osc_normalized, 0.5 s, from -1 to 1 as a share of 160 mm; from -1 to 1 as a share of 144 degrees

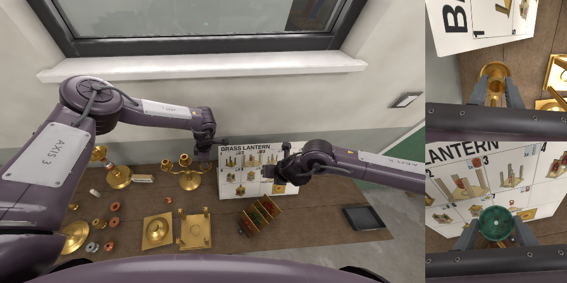R 451 -237 1035, 46 -2 -89, -4 -100 0, 57. L 522 43 992, 0 0 -100, -100 -2 0, 27. Base. Camera 133 -1 1610, 64 2 -77, 2 -100 0

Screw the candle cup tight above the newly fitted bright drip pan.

[0.000, 0.000, 0.000, 0.000, 0.000, 0.000, 0.20, -0.002, 0.002, 0.001, 0.000, 0.001, -0.160, 1.00, 0.000, 0.000, 0.000]
